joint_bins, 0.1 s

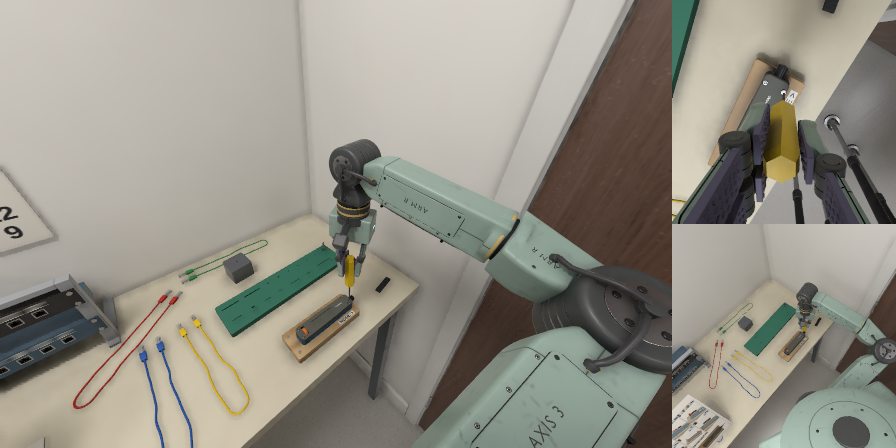R joints 83 105 -73 111 -70 100 -110, 620 -181 168, 0 0 -100, -62 -78 0, 20. Torso joints 618. Base. Camera 240 -27 566, 79 -25 -57, -30 -95 0

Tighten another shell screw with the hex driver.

126 125 130 127 126 131 88 0 128 128 128 128
